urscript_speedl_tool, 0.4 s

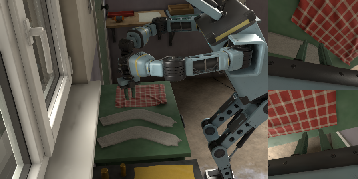R -85 888 1756, 0 100 0, -100 0 0, 29. L -71 884 1512, 1 100 2, 89 -2 45, 28. Base. Camera 1058, -3 49 87, 100 6 0

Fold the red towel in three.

speedl(in_tool([-0.002, 0.128, 0.000, 0.00, 0.00, 0.00]), a=5) # right
rq_move(189) # right
speedl(in_tool([0.066, -0.114, 0.000, -0.01, 0.01, 0.79]), a=5) # left
rq_move(190) # left
set_base([0.000, 0.000, 0.000])
